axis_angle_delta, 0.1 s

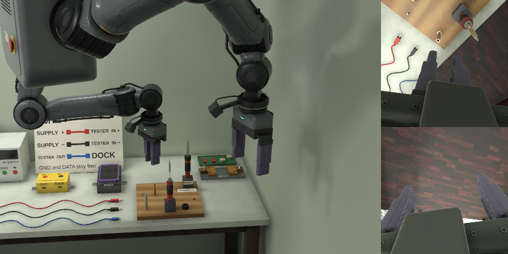R 350 -404 410, 0 0 -100, 0 -100 0, 94. L 327 133 197, 0 0 -100, 16 -99 0, 24. Base. Camera -292 -1397 948, 41 84 -36, 90 -44 0

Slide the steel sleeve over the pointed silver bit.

right position: 0.0 0.0 0.0; rotation: -0.86 -0.50 -0.07 0.1
left position: -1.5 0.9 -4.7; rotation: 0.80 0.52 0.31 0.1
base: 0.0 0.0 0.0
